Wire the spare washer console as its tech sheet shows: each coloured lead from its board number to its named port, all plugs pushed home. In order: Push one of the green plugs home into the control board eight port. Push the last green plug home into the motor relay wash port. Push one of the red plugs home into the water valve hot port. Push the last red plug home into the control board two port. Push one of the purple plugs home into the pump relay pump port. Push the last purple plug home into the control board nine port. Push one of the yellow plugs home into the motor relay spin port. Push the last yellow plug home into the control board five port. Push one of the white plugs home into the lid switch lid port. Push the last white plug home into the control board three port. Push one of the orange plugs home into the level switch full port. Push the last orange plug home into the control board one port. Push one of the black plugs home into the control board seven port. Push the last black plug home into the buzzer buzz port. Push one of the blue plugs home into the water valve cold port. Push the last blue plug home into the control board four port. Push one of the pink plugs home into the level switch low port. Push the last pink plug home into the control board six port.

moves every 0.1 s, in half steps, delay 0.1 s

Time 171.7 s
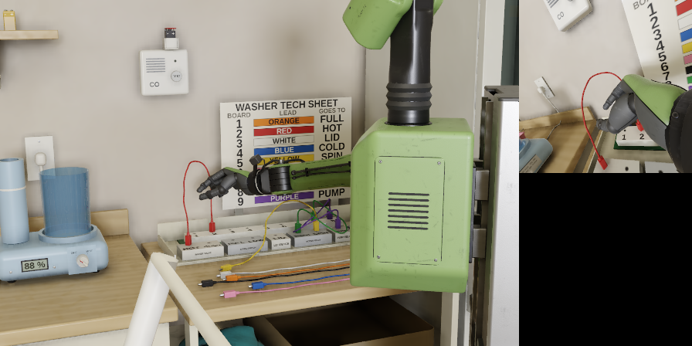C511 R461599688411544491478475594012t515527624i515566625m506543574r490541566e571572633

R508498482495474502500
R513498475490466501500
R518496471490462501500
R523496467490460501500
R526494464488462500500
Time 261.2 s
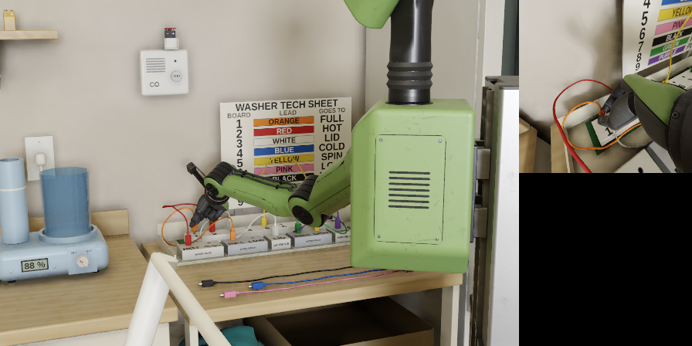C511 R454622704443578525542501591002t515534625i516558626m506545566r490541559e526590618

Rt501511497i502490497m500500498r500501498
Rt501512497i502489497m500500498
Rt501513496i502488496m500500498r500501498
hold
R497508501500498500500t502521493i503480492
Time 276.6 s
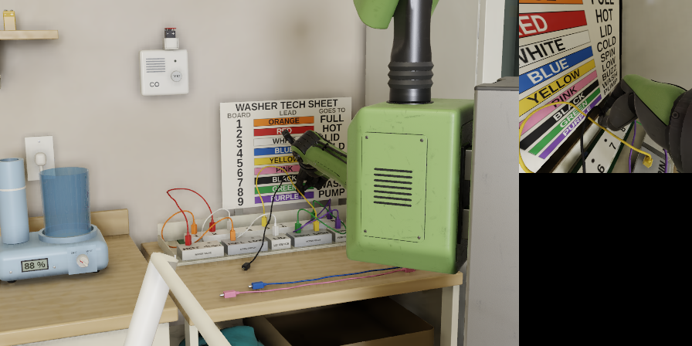C511 R527611731460577550577499563002t515534624i516558625m507545563r490543556e564585627

R500548498m500499503r500499502
R500522498500498500500
Rm500500502
hold
hold
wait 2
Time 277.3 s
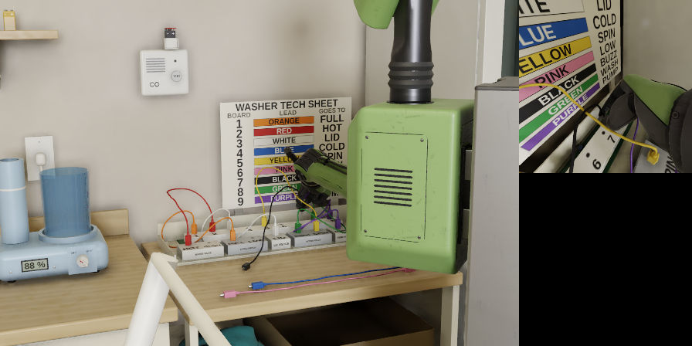C511 R527617731459577549576499564002t515534624i516558626m507544566r490542558e565587626

hold
R494508492501502506500
R487518486501504511500
R485524486
R488522491499498504500
R491518494
R497514497500498500500
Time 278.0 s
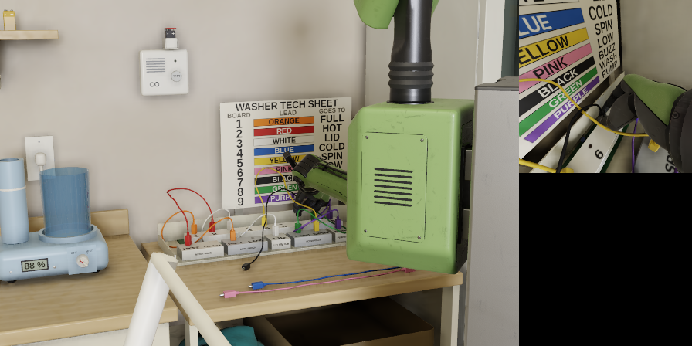C511 R525621728456575550577503564002t515534624i516558626m507544566r490542558e565590625

R500510500
R500510500
Rt500506498i501493498r500500501
R500506500500500500500t500507498i501492498
Rt500508498i501491497m500500499r500500499
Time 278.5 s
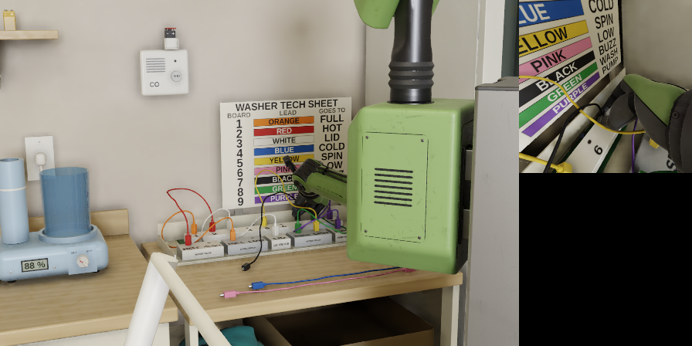C511 R524623728455574550576503564002t516534624i516557626m507544566r490542559e565590624

Rt500510498i501490497m500500498
R500506500t501514496i502486495
R500510500t502525490i504476489
R500516498t504535483i507467481
R502518499498498500500i507466481m500500499r499501499
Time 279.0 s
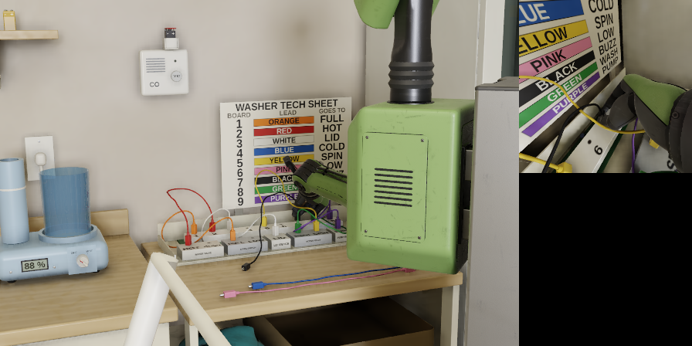C511 R524623728455574550576503565001t516535624i517557626m507544565r490542557e565590624

R502520499
Rm500501498r500501499
hold
hold
R500522500
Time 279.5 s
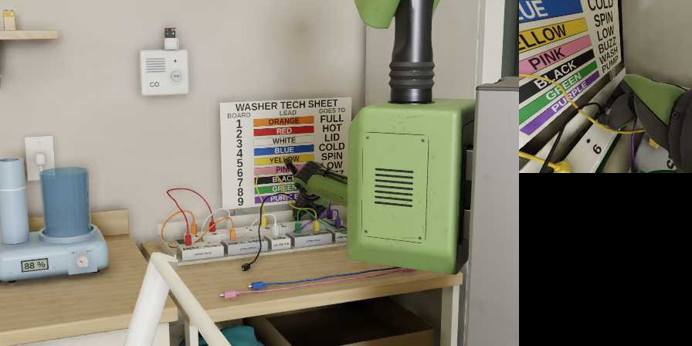C511 R525624728455574550576503565001t516535624i516557625m507545563r490543556e565591624

R502526499498498500500
R503528497
R503528497
R500526502
R494526507497498497500
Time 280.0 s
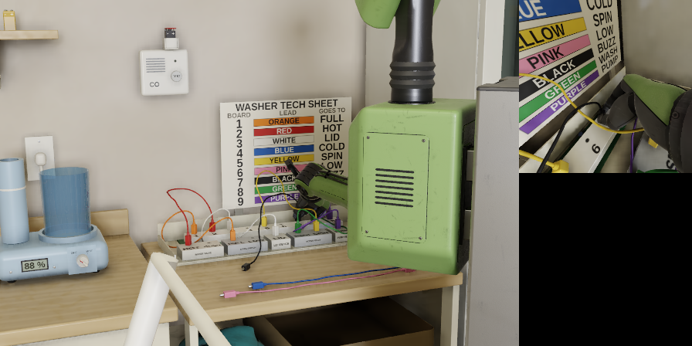C511 R525624728454573550575502566000t517536624i516557625m507546563r490543556e566591624

R497526503
R500526498
R502522499496502499500
hold
hold
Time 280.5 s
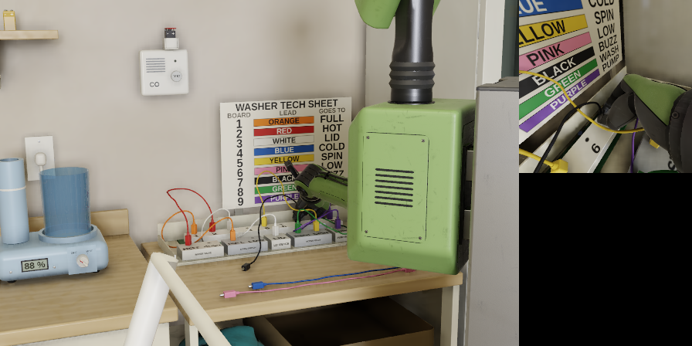C511 R525625728454573550575502566001t517535624i516556625m507545563r490543556e566591624

R498512500
R498504501t502525489i505475488m500500502r500499502
R496500501t499507497i501494496m500498507r500499505
R498496500498502500500t499494500i499507500m500499507r500497507
R504486493498506500500t499492500i499509500m499499508r500498507
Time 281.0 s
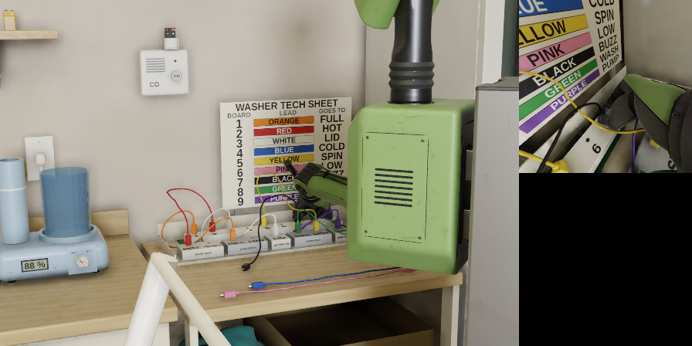C511 R524625728455574549575502566001t516535624i516558625m507544567r490542560e565591624

R514474485499512498500t499491501i499509501m499500505r500499505
R525460473499518498500t500495501i499508500m500499504r500500503
R529448466499522498500t500499500m500500502
R534432455501526496500
R530424452503526497500i500499500
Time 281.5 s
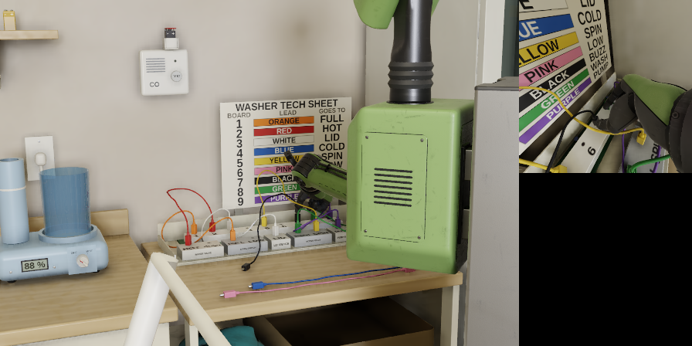C511 R530616722463576554584502554014t515527624i515568625m506544574r490540566e573590624

R510436467511506499500i500498500
R482456489519484498500i500497500
R466476504521470499500
R460486511520468501500
R461488509520466501500
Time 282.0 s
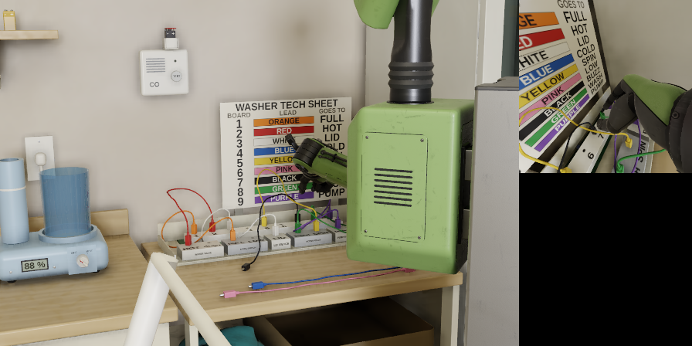C511 R528603718461568561581494559012t515528624i515566625m506544574r490540566e581589624

R461488507520466501500
R464488505520466501500
R464488503520466501500
R467486500518466500500
R470486497519466498500
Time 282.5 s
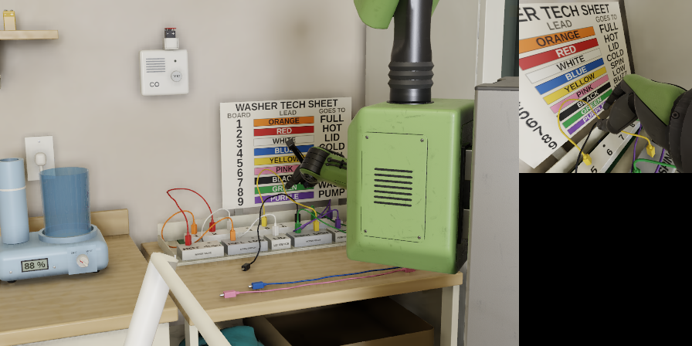C511 R518600719442558558560482578012t515528624i515566625m506544574r490540566e587588624

R475484494519464498500
R477482492519464498500
R482480491519466498500
R484478488517466496500
R487474485517464496500
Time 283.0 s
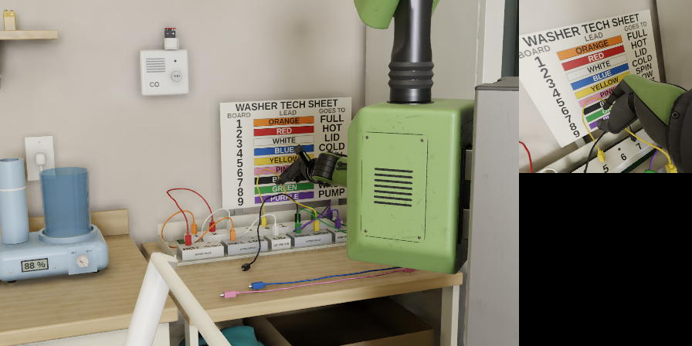C511 R511595717427550546533467588012t515528624i515566625m506544574r490540566e594582624

R490472483516464496500
R492468482516464494500
R492464482516466492500
R493460480515466491500
R496458476513464489500
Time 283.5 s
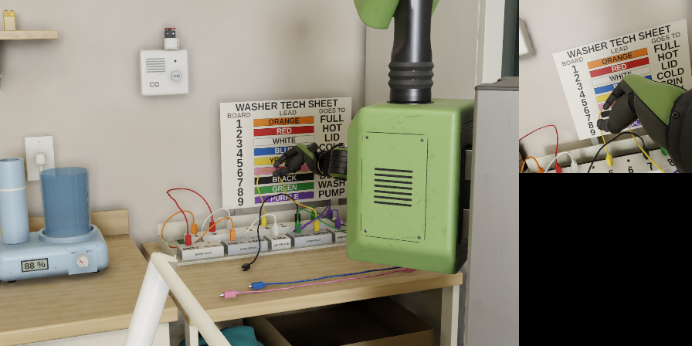C511 R509587712418549529503453588012t515528624i515566625m506544574r490540566e600570626

R498456475512464486500
R496456474510466486500
R497460472510466486500
R497466472508466483500
R498474475506472485500
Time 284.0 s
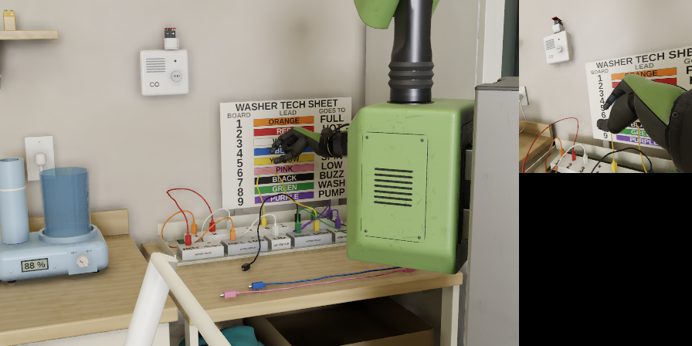C511 R508577705418557508470446579012t515528624i515566625m506544574r490540566e602553629

R498482481503480488500
R499488489
R501496496
R500500498500500498500
hold
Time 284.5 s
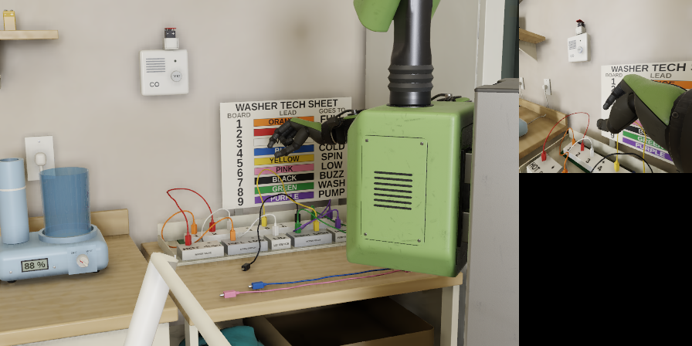C511 R508573701422563500458447574012t515528624i515566625m506544574r490540566e602547629

hold
B500500501
B500500511
B500500528
R497500497 B500500546
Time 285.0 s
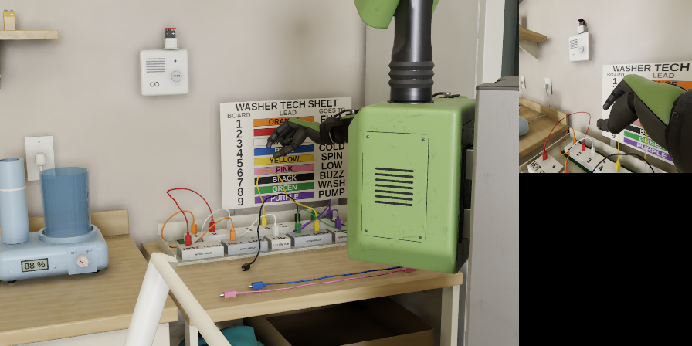C511 R502574699422563498455447572012t515528624i515566625m506544574r490540566e598547630

B500500552
B500500545
B500500527
hold
R506498502
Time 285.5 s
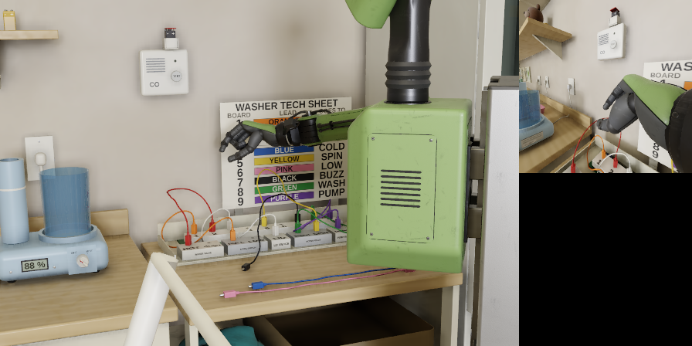C511 R477574690424563488446447566012t515528624i515566625m506544574r490540566e582547634

hold
hold
hold
hold
hold
R500504500
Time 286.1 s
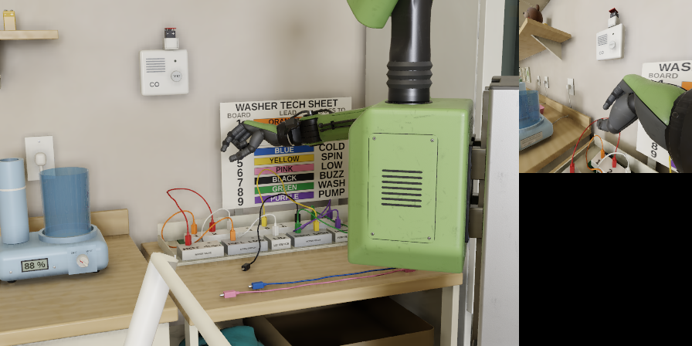C511 R478574690423563488446447566012t515528624i515566625m506544574r490540566e582547634

R500514500e500516500
R498530499e500532500
R500546500e500546500
R500556500e502552501
R500556500e503554499
